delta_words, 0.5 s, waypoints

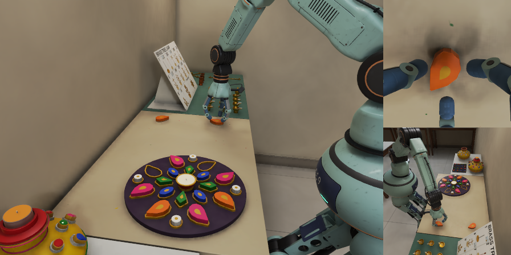R 121 412 995, 0 100 0, -40 0 -92, 47, tips 0 -32 146, 27 16 147, -28 16 147. Base. Camera 1209, 1 43 91, 100 -3 0

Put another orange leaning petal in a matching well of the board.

R down 15 away 1 tipaway 0t500500500i500500500m500500500 B500500500
